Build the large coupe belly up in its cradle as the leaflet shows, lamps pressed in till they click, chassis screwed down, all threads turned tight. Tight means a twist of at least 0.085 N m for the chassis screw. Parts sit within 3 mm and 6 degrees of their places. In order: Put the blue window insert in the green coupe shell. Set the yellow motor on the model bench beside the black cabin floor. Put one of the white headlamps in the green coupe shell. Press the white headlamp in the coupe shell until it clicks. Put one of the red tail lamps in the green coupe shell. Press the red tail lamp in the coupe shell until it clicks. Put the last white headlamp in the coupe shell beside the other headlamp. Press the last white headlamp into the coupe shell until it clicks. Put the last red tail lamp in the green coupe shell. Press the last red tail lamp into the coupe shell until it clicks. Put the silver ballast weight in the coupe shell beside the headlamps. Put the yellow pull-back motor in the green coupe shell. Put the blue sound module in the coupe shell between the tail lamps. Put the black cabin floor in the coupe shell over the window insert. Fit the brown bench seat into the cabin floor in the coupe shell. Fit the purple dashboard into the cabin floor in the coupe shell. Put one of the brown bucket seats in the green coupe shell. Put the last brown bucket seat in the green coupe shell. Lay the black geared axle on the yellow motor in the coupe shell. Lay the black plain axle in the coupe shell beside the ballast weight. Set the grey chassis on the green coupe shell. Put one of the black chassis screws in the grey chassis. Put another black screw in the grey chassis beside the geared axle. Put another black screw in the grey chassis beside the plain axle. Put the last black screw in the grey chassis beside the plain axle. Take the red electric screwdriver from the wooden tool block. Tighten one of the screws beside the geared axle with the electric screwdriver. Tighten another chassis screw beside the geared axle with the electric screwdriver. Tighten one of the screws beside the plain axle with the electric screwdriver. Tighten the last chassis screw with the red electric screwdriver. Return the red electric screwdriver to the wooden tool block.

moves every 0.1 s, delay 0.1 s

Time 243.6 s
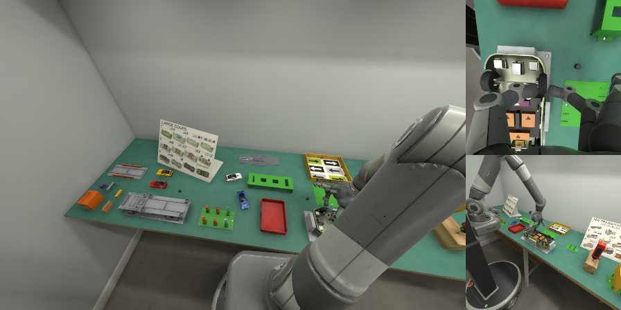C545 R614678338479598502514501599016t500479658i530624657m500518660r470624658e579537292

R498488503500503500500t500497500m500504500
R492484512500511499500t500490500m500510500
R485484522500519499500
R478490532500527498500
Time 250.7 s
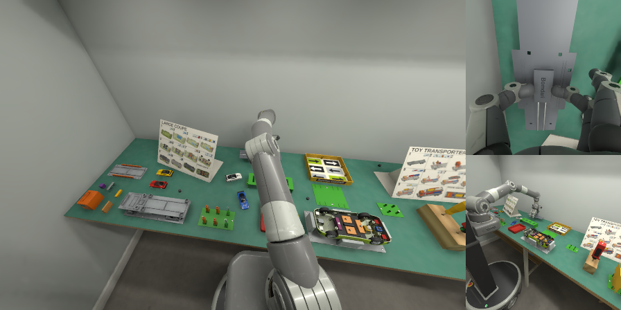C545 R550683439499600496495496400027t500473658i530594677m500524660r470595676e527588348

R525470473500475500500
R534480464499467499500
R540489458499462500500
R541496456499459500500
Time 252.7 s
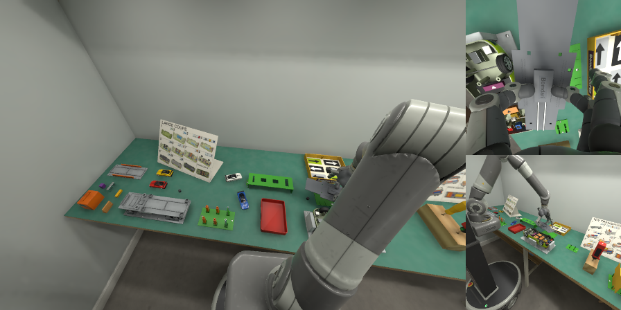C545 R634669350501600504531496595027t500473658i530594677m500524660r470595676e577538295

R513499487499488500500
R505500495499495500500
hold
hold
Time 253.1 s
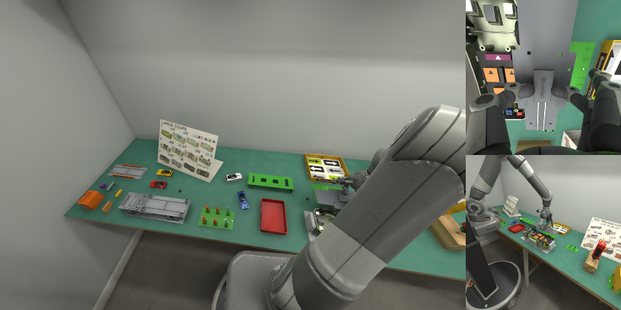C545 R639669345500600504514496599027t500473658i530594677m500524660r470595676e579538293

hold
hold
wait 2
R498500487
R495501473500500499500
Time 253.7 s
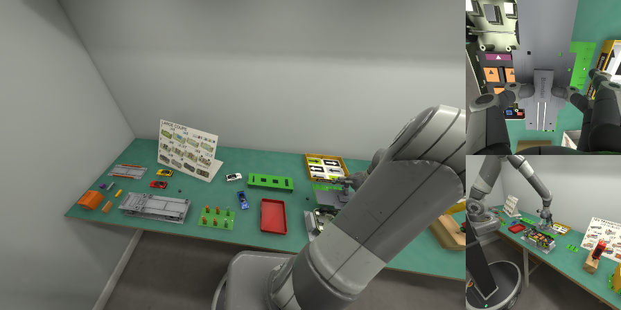C545 R638670343500600503514497599027t500473658i530594677m500524660r470595676e579538292

R494501461
R492503456
R493506460
R495509468499500500500
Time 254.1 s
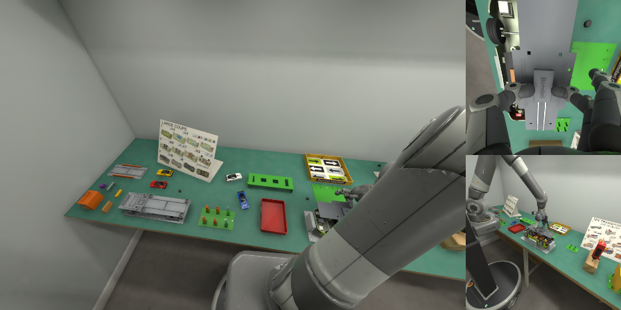C545 R635671326501600504514496599027t500473658i530594677m500524660r470595676e575533284

R497512482
R499513494
R500508500
R500502500
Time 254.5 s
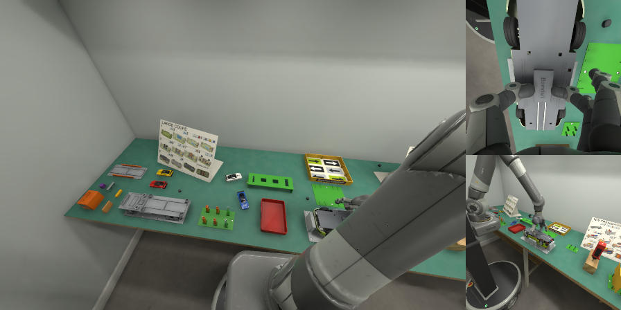C545 R634676321501600503514497599027t500473658i530594677m500524660r470595676e577534284

hold
hold
R500501501
R500502500
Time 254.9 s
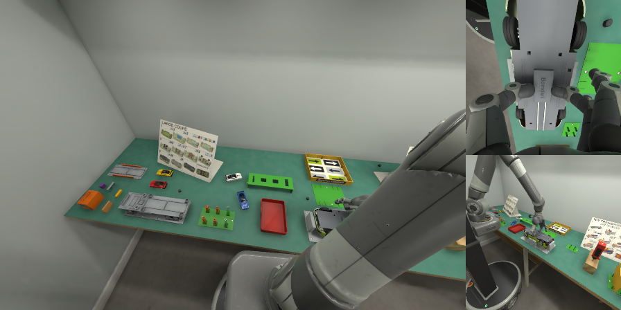C545 R635676321501600503514497599027t500473658i530594677m500524660r470595676e577534284

R500503500
R500504500
R500504500
R500503500
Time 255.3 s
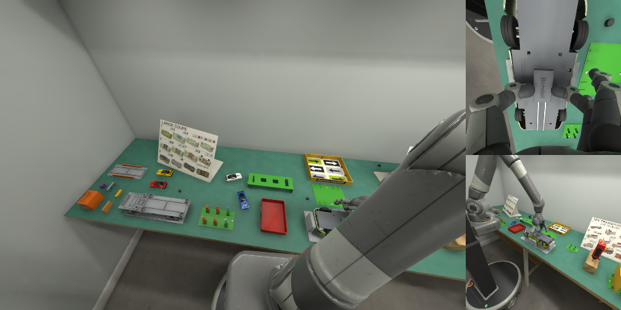C545 R635678321501600503514497599027t500473659i530594677m500524660r470595676e578535285

hold
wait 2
R500500500
R500502500t500507496m500489495
Rt500502499m500496499
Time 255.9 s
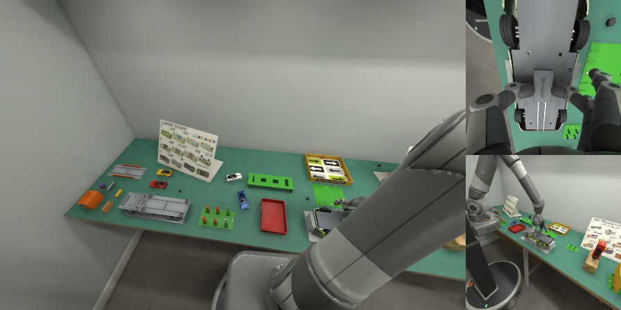C545 R635679321501600503514497599027t500473659i530594677m500524660r470595676e579535285

Rt500499500m500501500
Rt500497500m500502500
Rt500496500m500504500
Rt500497500i500510495r500510495
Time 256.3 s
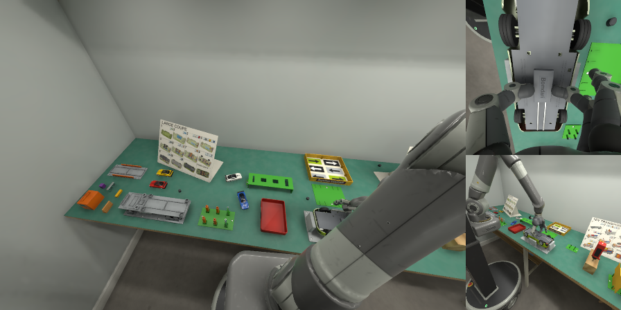C545 R635679321501600503514497599031t500471658i530594677m500526661r470595676e579535285

Rt500499500i500517491r500519489
Ri500517490r500520488
Rt500501500i500516489r500517488
Ri500514490r500511492
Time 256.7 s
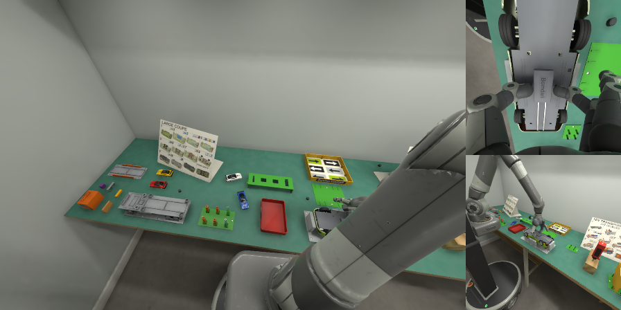C545 R635679321501600503514497599034t500470658i530613666m500528661r470616664e579535285

Ri500511492r500508494
Ri500506495
hold
R500499500i500501499
R500495500i500503498
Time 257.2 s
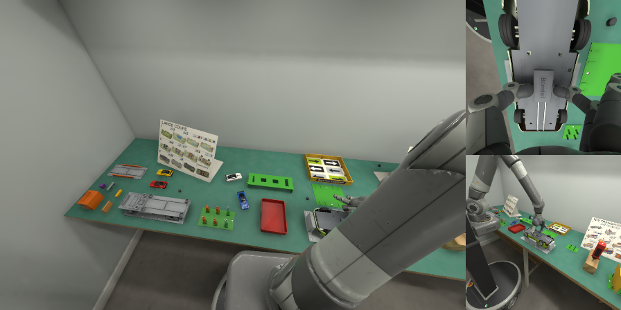C545 R635679321501600503514497599034t500471658i530623659m500528661r470624657e579535285

R500491500
R499489500
R500490500i500501499
R500494500
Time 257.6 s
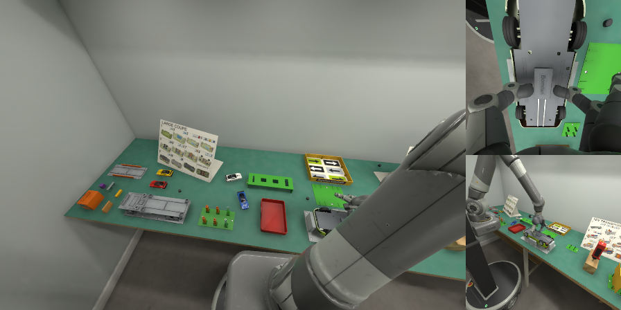C545 R634675321501600503514497599034t500471658i530625657m500528661r470624657e576533283

hold
hold
hold
B498500498
B493500490
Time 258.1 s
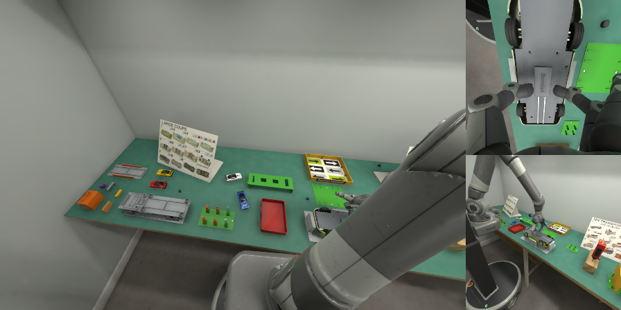C545 R634674321501600503514497599034t500471658i530625657m500528661r470624657e576533283

R500500499 B485500478
B477501467
B470501456
R501500498 B464502448
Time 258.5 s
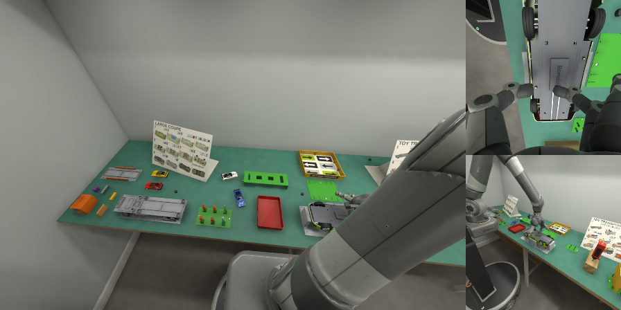C545 R634674321501600503514497599034t500471658i530625656m500528661r470624657e576533283

B459502440
B454503434
B450503429
B448504426
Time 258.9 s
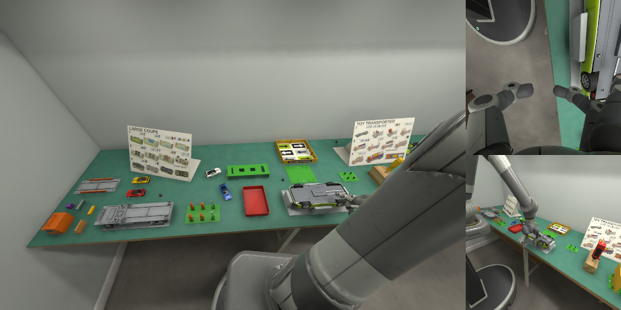C545 R635674320501600503514497599034t500471658i530625657m500528661r470624657e577533279

B447504424
B447504425
B448504427
B450503430
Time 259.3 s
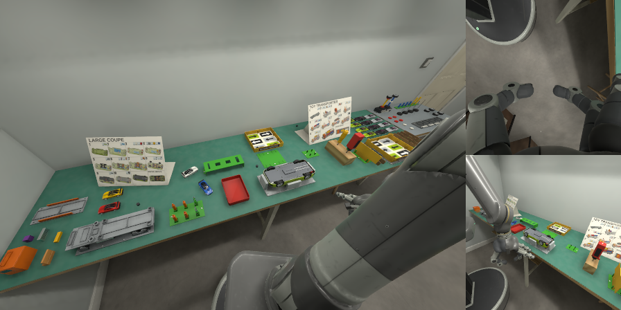C545 R635674320501600503514497599034t500471658i530625657m500528661r470624657e577533280

B454503436
B459503442
B465502450
B471501460
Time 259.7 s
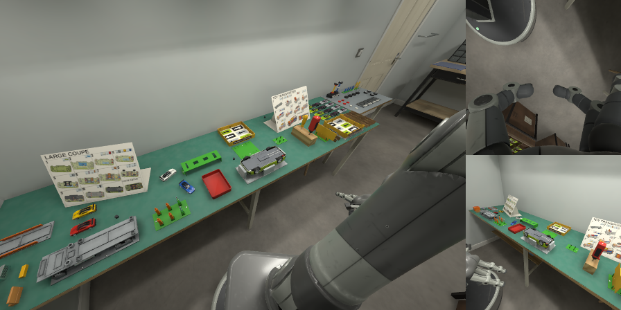C545 R635674320501600503514497599034t500471658i530625657m500528661r470624657e577533281

B478501469
R499500501 B486501479
B494501491
R499500503r500500499 B503501495
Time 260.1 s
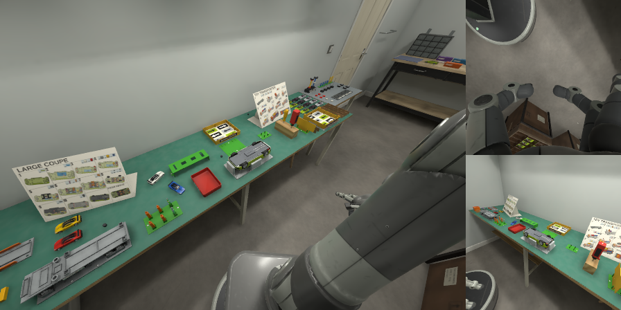C545 R635674321501600503514497599034t500471658i530625657m500528661r470624657e576533283

B513500490
Rr500502498 B523500481
R501501500 B532500473
B541499466
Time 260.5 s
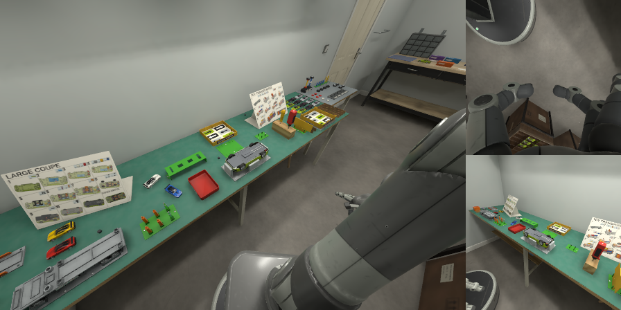C545 R634674321501600503514497599034t500471658i530625657m500528661r470621661e576533284

B550498460
B556498457
B560498454
B564497451
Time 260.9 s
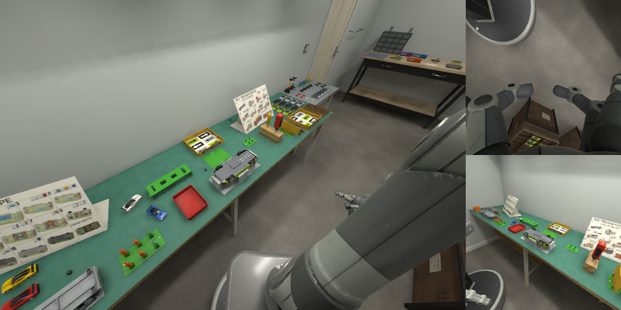C545 R635674321501600503514497599034t500471658i530625657m500528661r470623658e577533286

R501500500 B566497450
R501500500 B567497451
B565497452
B561497454
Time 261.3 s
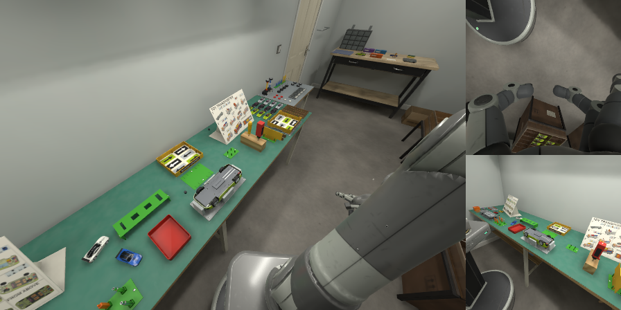C545 R635674320501600503514497599034t500471658i530625657m500528661r470623658e577533286

B556497458
B551497463
B543498470
B534499477
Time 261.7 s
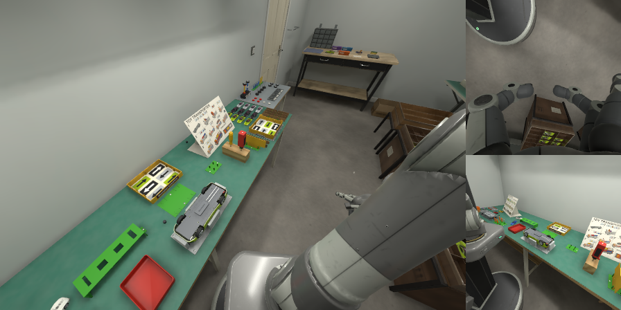C545 R635674320501600503514497599034t500471658i530625657m500528661r470623658e577533285

R499499499 B525499483
B515499490
hold
hold
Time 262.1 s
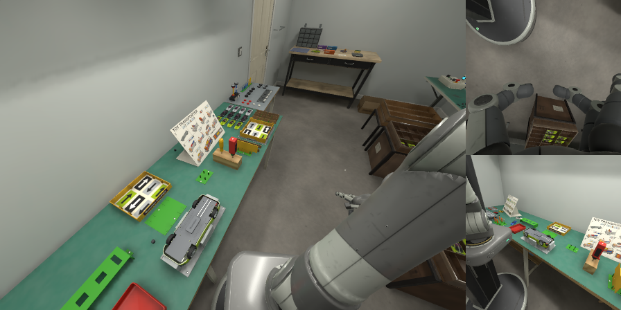C545 R634674320501600503514497599034t500471658i530625657m500528661r470623658e576533283

hold
R500500501
hold
hold
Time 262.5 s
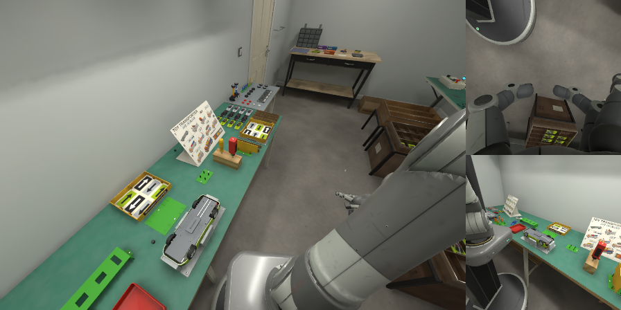C545 R634674321501600503514497599034t500471658i530625657m500528661r470623658e576533283

R499494500 B500500500
R497488502500501500500t500504500m500495500r500502498
R486484506500504500500t500512500m500487500
R473484511500508500500t500508500m500492500
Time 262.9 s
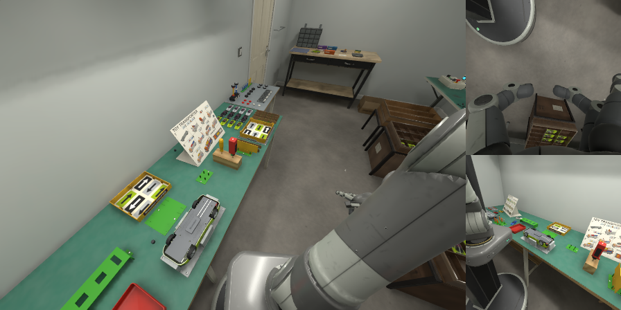C545 R633671321501600503516497599029t500472658i530625657m500525661r470623659e572531281

R458490518500513500500t500503498i500497502m500494496r500501499
R447497523500517500500t500499499i500500501m500496499r500502498
R442501525499518501500t500501500
R441502525500518501500t500503501
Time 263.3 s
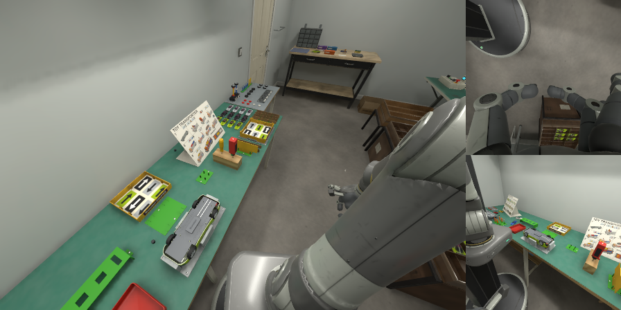C545 R613667330502600503537497593015t500478657i530624658m500516659r470622660e560528280

R441503526500518501500t500505500
R441503526500518501500t500505498i500498502m500492497r500501499
R441503526500518501500t500502500i500501500m500500501r500503497
R441502525500519501500m500502501r500505496
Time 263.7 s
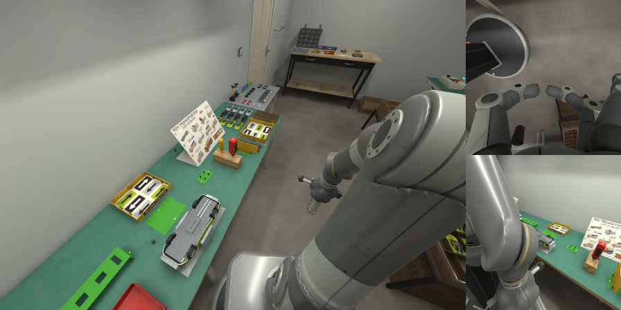C545 R587668341502600502561497579006t500483657i530624658m500511659r470621660e553527281

R440502525500519501500
R441503526501518501500r500503497
R441503526501518501500
R440502526500519501500
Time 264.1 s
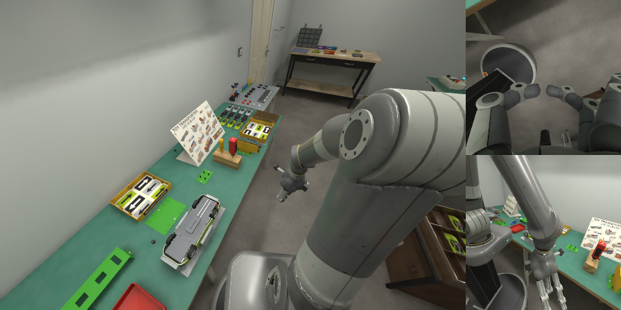C545 R560670353503600501581497558009t500482658i530623658m500515660r470625657e546528287

R441502525500519501500
R441503525501518501500
R441503525501518501500
R441503525500518501500
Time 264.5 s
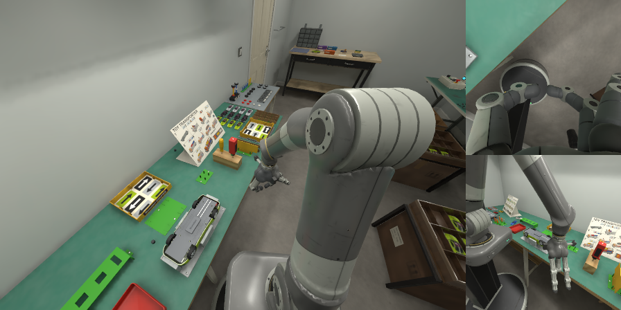C545 R534671364503600500594497533009t500482658i530623658m500515660r470625657e538532296

R441503526500518501500
R441502526501519500500
R441502525501519500500
R441502525501518501500e474518521
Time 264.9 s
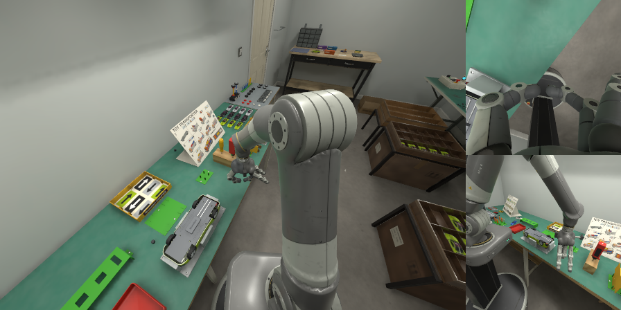C545 R507672375503600499600497504009t500482658i530623658m500515660r470625657e525538306

R441503525501518501500
R442503525501518501500
R441503525501518501500
R441503526501518501500
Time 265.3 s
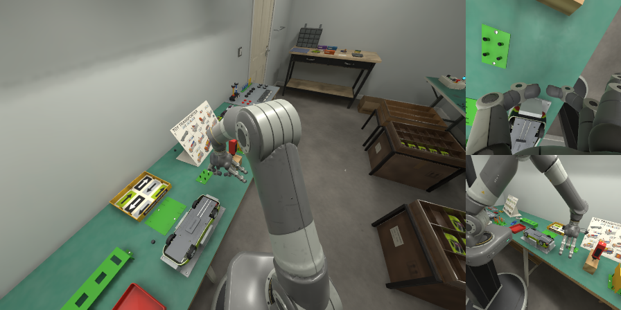C545 R481673387502600499597497475009t500482658i530623658m500515660r470625657e512549315

R444508525501517501500
R448514523501516501500
R458524518501513501500
R470531513501509501500
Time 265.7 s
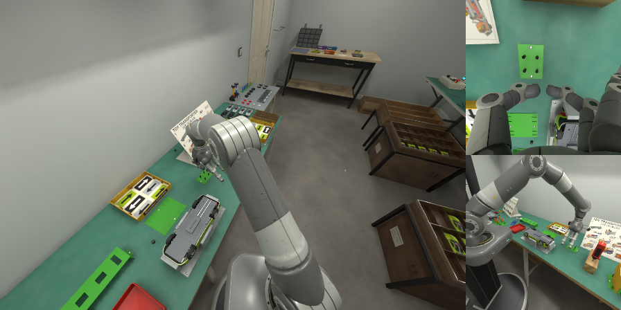C545 R457678397502600498587498451009t500482658i530623658m500515660r470625657e497565323

R485527508501505501500
R495518504
R500509501
hold
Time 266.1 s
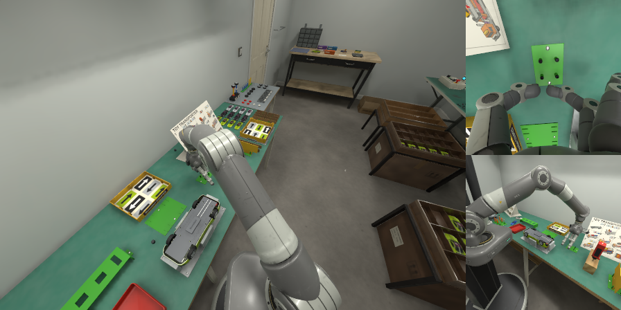C545 R450688400502600498584498445009t500482658i530623658m500515660r470625657e493572326

hold
hold
hold
R500505500
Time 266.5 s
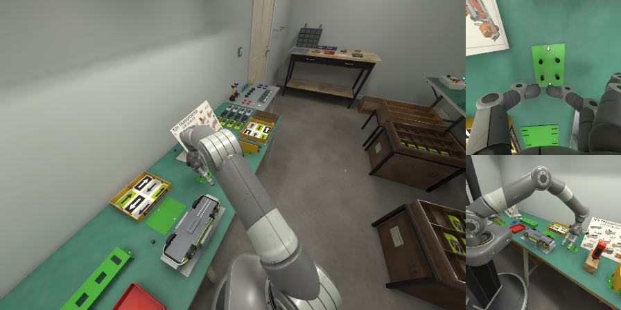C545 R450688400501600499584498445009t500482658i530623658m500515660r470625657e493572326

R500511501
R500517501500499499500
R501519501e500511507
R500514501e501507505
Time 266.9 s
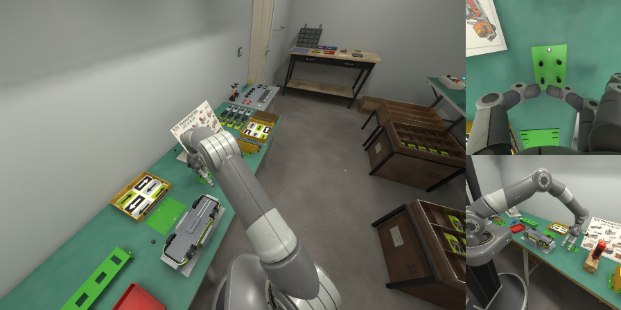C545 R450694400502600499584497446009t500482658i530623658m500515660r470625657e493576328

R501507501
R500503500
hold
hold
